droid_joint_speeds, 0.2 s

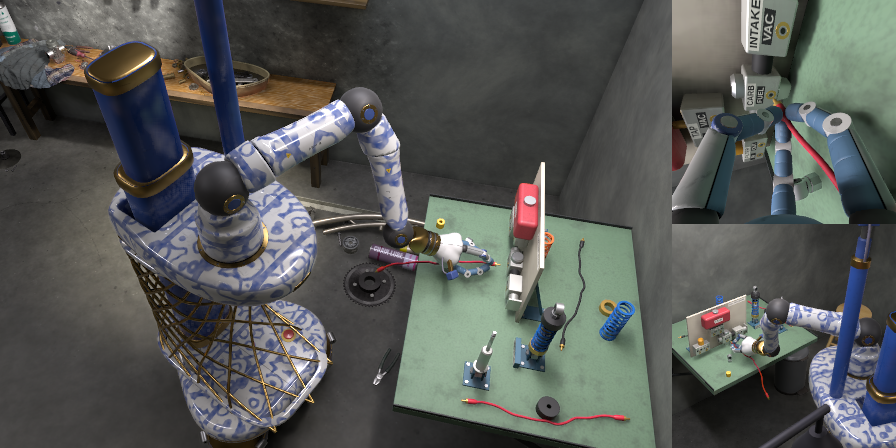R joints -71 74 -26 107 17 -55 -133, 515 415 702, 76 51 -40, -51 9 -86, 6, tips 0 -10 146, 11 4 147, -9 4 147. Torso joints 475. Base. Camera 743 -520 1923, -38 51 -77, 80 60 0

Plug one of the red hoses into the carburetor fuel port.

[0.21, -0.20, 0.01, -0.16, -0.60, 0.50, 0.14, 1.00, 0.000, 0.000, 0.000, 0.000, 0.000, 0.000, 0.000, 0.000, 0.000, 0.000, 0.000, 0.000, 0.00]
